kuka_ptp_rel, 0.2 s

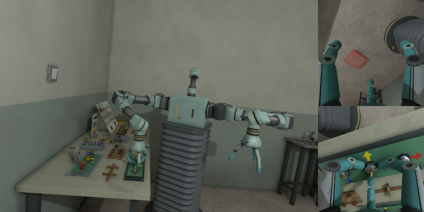R joints 96 32 -120 108 -115 75 -109, 456 -154 21, 0 -1 -100, 96 -28 0, 34, tips 0 -25 132, 22 13 132, -22 12 132. L joints 74 90 -69 131 -125 114 -82, 301 422 150, 0 0 -100, 7 -100 0, 142, tips 0 82 147, 71 -41 147, -71 -41 147. Torso joints 341. Base. Camera 1314 357 488, -90 -43 -11, -44 89 11

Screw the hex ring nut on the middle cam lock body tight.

R: GRIP(28.9)
R: SET_thumb({thumb_x 0.0, thumb_y 4.7, thumb_z 0.5})
R: SET_index({index_x -3.4, index_y -2.6, index_z 0.1})
R: SET_middle({middle_x 3.4, middle_y -1.9, middle_z 0.1})
